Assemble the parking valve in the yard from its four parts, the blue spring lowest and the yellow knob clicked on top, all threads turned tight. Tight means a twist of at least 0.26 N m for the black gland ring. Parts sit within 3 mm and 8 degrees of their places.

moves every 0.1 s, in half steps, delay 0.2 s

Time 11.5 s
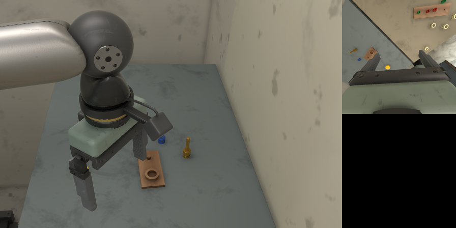C538 R487611347505600501446504416110e398560318

hold
B500504500
B500513500
B500525500
B499537500
B499548500
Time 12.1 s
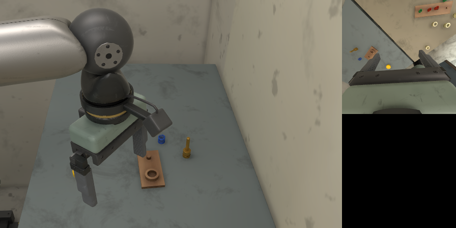C538 R486611353505600501446504416110e398560323

B500555500
B499560500
B499562500
B500561499
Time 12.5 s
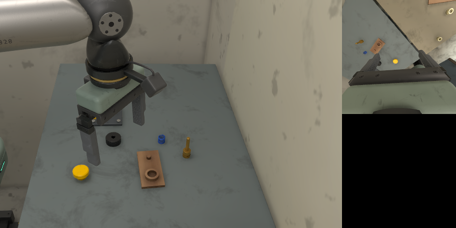C538 R484611376505600501446504416110e395560347

B499557499
B499551500
B500543500
B500533500
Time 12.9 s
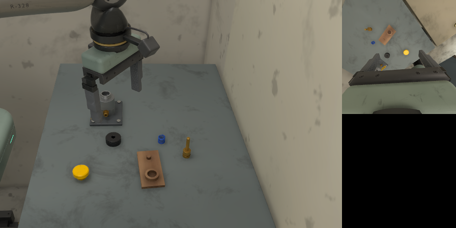C538 R481611402505600501445504416110e393560373

B500521500
B500508500
hold
hold
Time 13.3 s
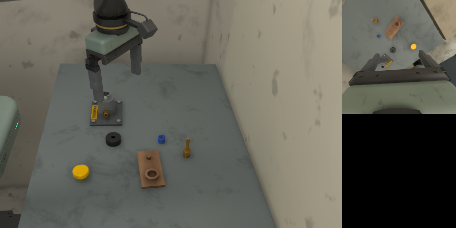C538 R480611413505600501445503416110e392560383

hold
hold
R509514509498500496500
R520528521495498494460
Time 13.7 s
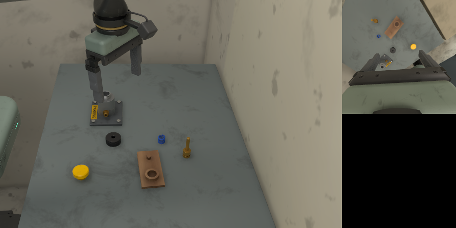C538 R480611412505600501445504416110e392560382

R531544534493498490460
R539558541491498487460
R544568547487496484466
R547572548486496480500
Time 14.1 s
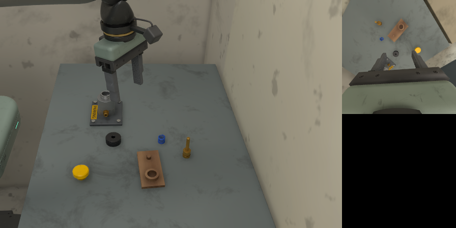C538 R487620419513599496447503415055e396559385

R546574546485496479500
R545576545486496478500
R542580544486496478500
R538582539487496479500
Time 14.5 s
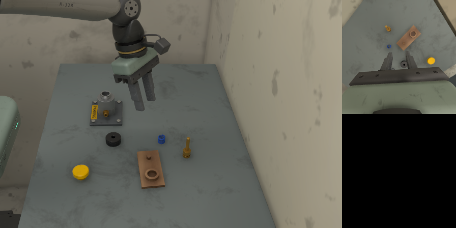C538 R498639430530594484450501413036e406558392

R531580531488496481500
R522574522490498485500
R513556512495498489500
R506538504496498493500
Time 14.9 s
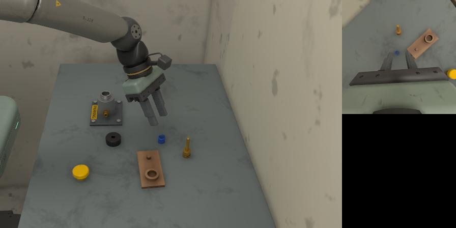C538 R504655436541589478452500412036e417560400

R502518499
hold
hold
hold
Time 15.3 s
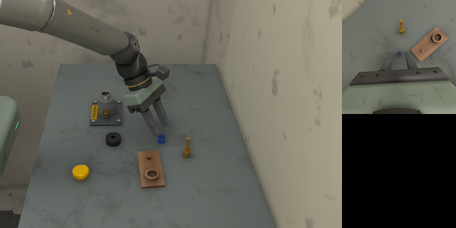C538 R504660437543587477453500412036e420561401

hold
R505514497500500500495
R511530495
R511534495
R505526497
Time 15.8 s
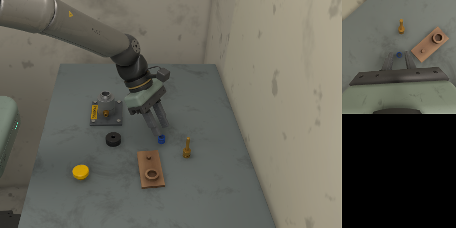C538 R506664436543587477453500412031e422563400

R502514499
hold
hold
R500500500500500500484
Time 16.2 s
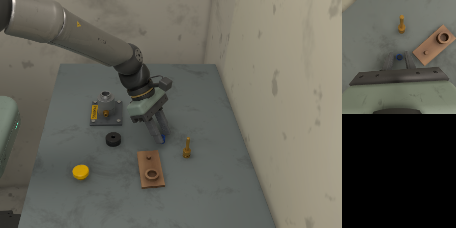C538 R506667436543587477453500412031e425565399

hold
hold
R500500500500500500494
hold
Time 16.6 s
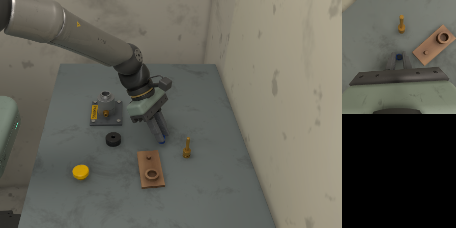C538 R506667436543587477453500412018e425565399

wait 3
R496484502
R492464506500496500500
R479448515500492500500
R464440527500490500500
R447442538500488500500e434454524
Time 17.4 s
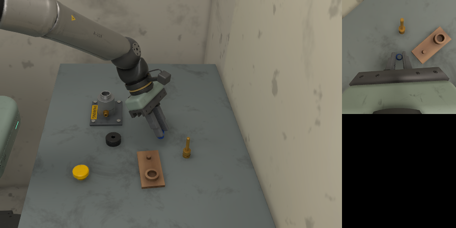C538 R504660438544587478456500410018e419561400

R435452544500486500500
R427462550500484500500
R426472553501484502500
R424480554501484502500
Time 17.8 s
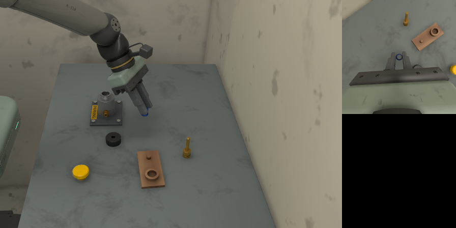C538 R490648447547587483466500406018e404552406

R422486553500486500500
R427492550500488500500
R438498545501490502500
R455504532501492502500
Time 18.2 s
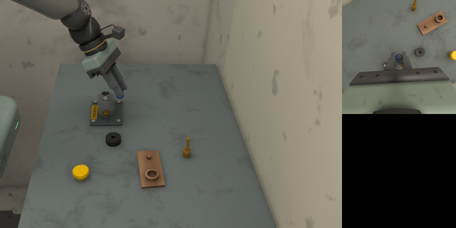C538 R473645459548587488476500403018e392547409

R471508519e502502495
R487506509e504502496
Re501500497
hold
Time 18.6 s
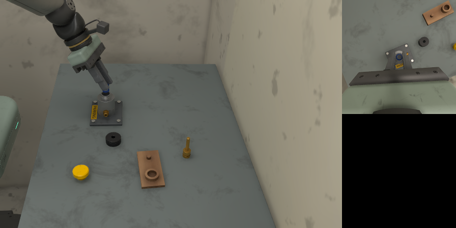C538 R466646464548587490479500402018e391547408

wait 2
R501500502500498500500
R501504502
R500508500500500500500
R500510500
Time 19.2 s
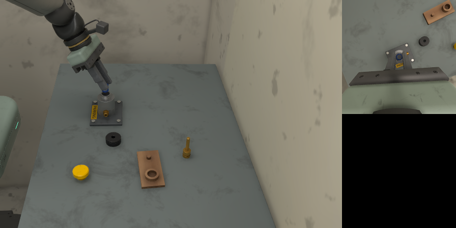C538 R466646464548587490480500402018e391547408

R500510500
R500510500
R500510500
R500512500
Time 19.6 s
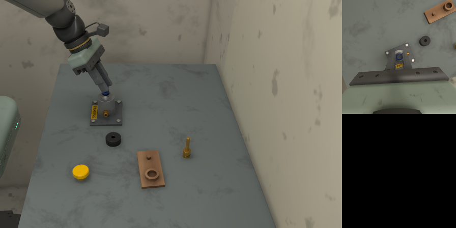C538 R466648464548587490480500402018e391546411

R500510500500500500513
R500506500
hold
hold
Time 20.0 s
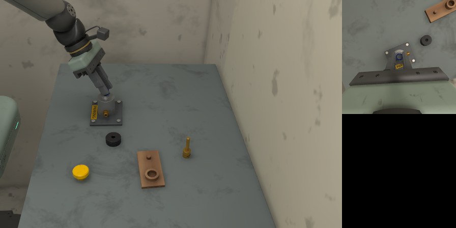C538 R466651464548587490480500402031e391546414

hold
hold
R510490493500502500500
R525480483500504500496
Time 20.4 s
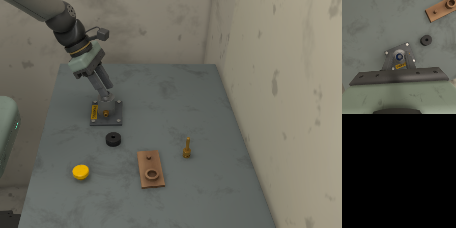C538 R466651464548587490480500402031e391546414

R544482467500508500500
R561486456500512500500e516506492
R570490449499514498500e528508493
R575492444499514498500
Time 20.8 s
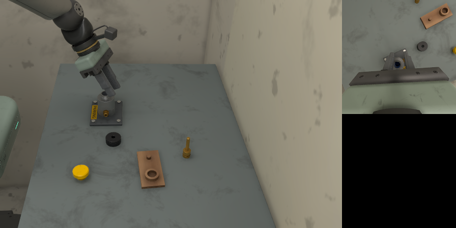C538 R477647456547587487473500404027e393547411

R578496442499516498500
R578500442499518498500
R578500445499518498500
R577500443499518498500
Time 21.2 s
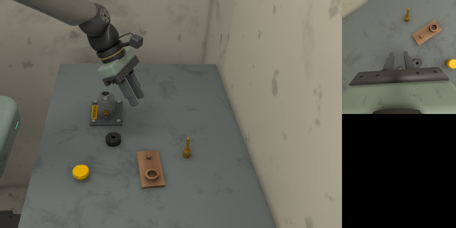C538 R493646445546587481462500407027e403551407

R578504442499516498500
R577506443499514498500
R570506449499514498500
R559508457499512498500
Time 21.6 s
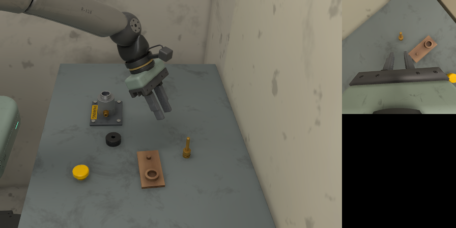C538 R510647432544586475451500413027e416559401

R543510469499506498500
R528508479499504498500
R513504491
R504502498
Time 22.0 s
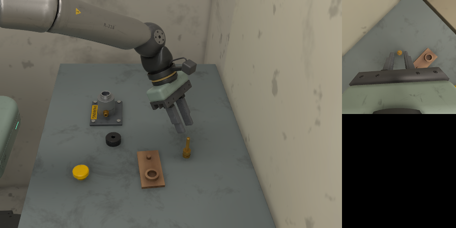C538 R520649425543586472446500416027e423564398

hold
hold
R504512498500500500495
R507526496
R509536495
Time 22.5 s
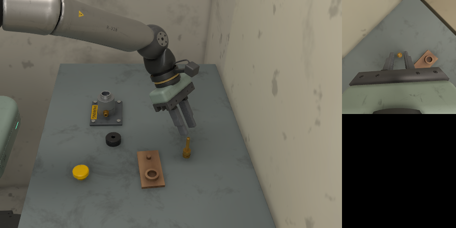C538 R521649424543586472445500416023e424565398

R505536497
R504530498e512508501
R500524500e508504503
R498514501
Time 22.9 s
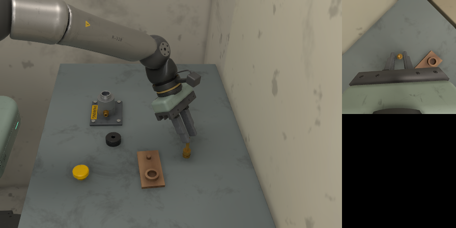C538 R523657423543586472445500416022e428568398

hold
hold
R500500500500500500478
hold
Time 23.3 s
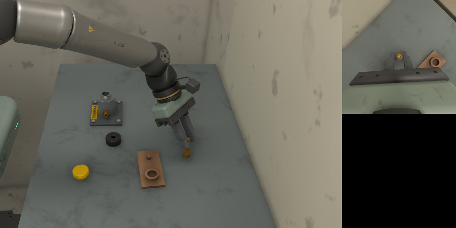C538 R522659423543586472445500416022e428569398

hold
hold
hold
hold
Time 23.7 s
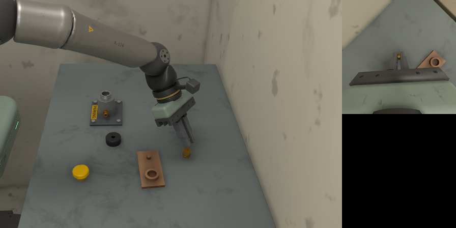C538 R522659423543586472445500416008e428569398

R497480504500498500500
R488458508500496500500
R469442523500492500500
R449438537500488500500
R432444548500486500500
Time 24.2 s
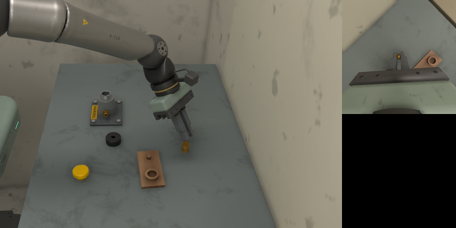C538 R519651426544586473448500414009e423564398

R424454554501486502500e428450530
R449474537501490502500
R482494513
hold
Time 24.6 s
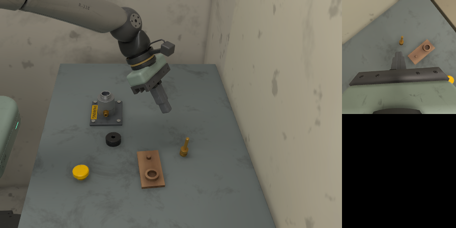C538 R505641436546586478457500410000e409554403

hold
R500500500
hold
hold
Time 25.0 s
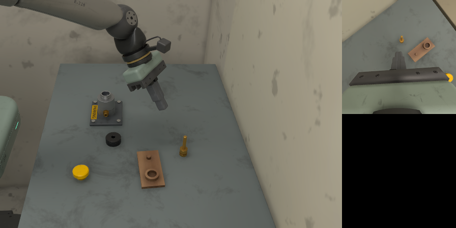C538 R505642436546586478457500410000e409554403

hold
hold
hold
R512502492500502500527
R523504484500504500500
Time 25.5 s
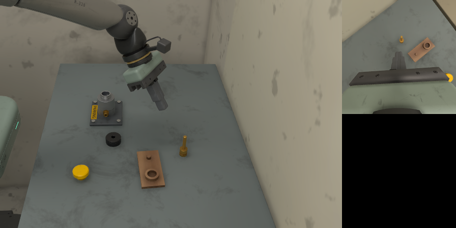C538 R505642436546586478457500410000e409554403

R536508473500508500500
R543512465500512500500
R546520468500512500500
R541524470500512500500
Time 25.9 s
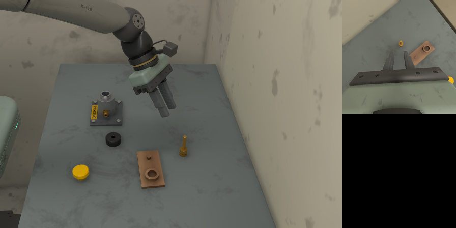C538 R511643431545586476453500412027e415559401

R526524480500508500500
R512520489499504498500
hold
R500502500
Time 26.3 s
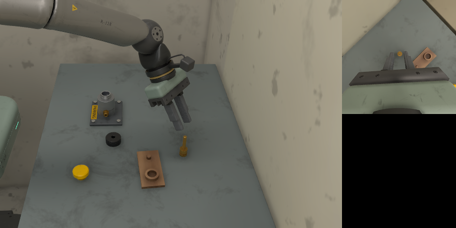C538 R518648426543586473446500416027e422563399

R500500500
hold
R500502500500500500495
R504512498
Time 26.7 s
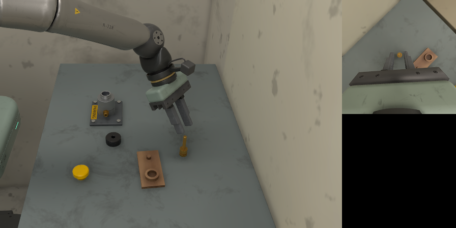C538 R519649426543586472446500416027e422563399

R507526496
R509536495
R507536496
R504530498
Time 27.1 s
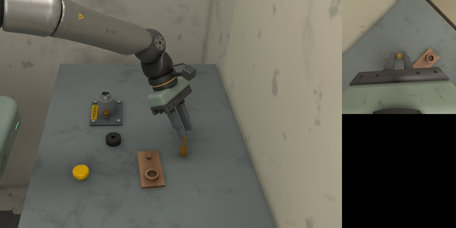C538 R520654425543586472446500416022e425566398

R499524498
R500514500
hold
hold
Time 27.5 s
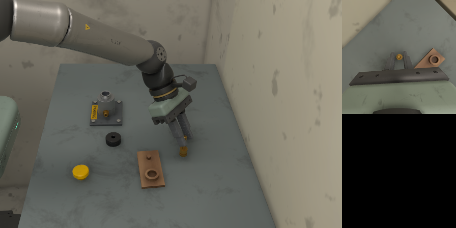C538 R521659425543586472446500416022e427568397

R500500500500500500478
hold
hold
hold
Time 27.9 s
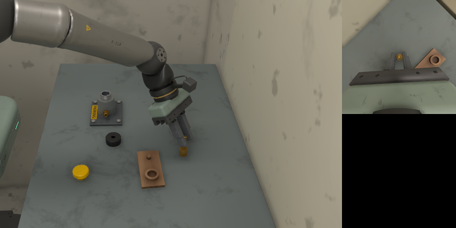C538 R521659425543586472446500416008e427568397

hold
hold
R495480503500498500500e488486506
R488460508500496500500e473476509
R471444522500492500500e459466512
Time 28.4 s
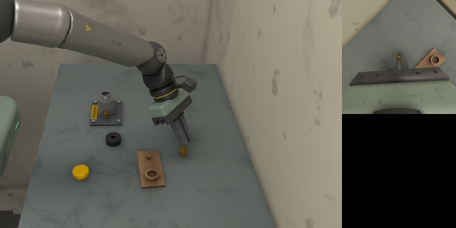C538 R520658425543586473447500415008e426567398

R455440534500490500500e443456515
R436442546500488500500e435452522
R426452553500484500500e429452527
R422462558500484500500e426454531
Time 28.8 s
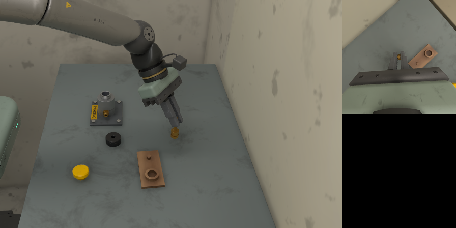C538 R510645432545586476453500412008e414558401

R420470559500484500500e427460533
R418476559501484502500e427466533
R416482560501484502500e429474524
R415488563500484500500e443484507
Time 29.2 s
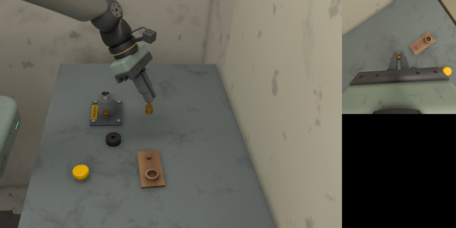C538 R490637447548586483466500406008e397548409

R416492560500484500500e459496485
R421498556501486502500e475502477
R430504551501488502500e487504479
R451512536500492500500e494502492
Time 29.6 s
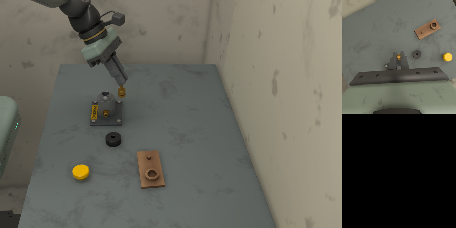C538 R474636458550586487476500403008e387546408

R471516522e498500501
R488510511e501500502
Re499500498
hold
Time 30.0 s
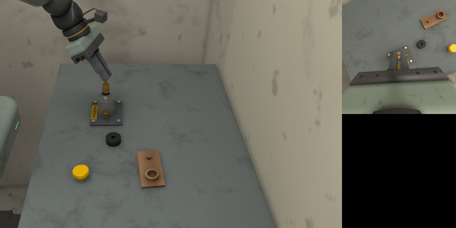C538 R466639464550586489479500402008e386547407

R500498500500498500500
hold
R500500500
hold
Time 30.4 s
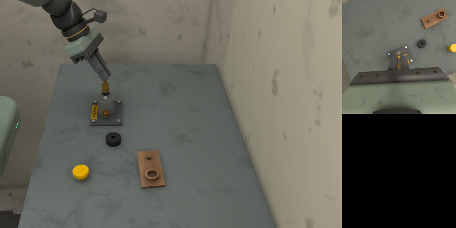C538 R466639464550586490480500402008e386547407

R500504500
R500508500
R500510500
R500510500
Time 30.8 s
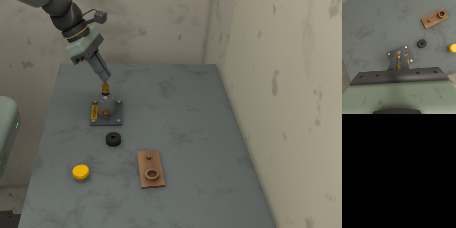C538 R466640464550586490480500402008e386547408

R500512500
R498512501
R500510500
R500510500
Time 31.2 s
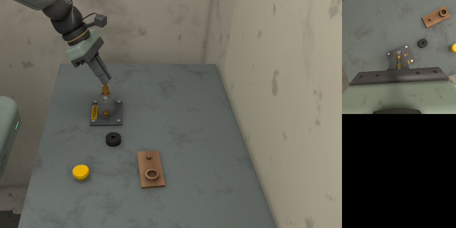C538 R466643464551586490480500402008e386546410

R500512500
R500512500
R500512500
R500512500
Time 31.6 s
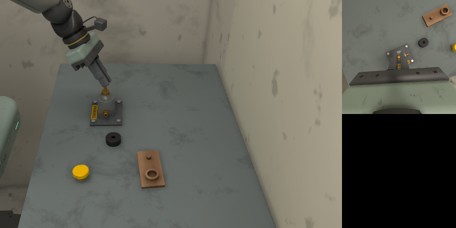C538 R466645464551586490480500402008e386545413

R500510500
R500510500
R500512500
R500512500
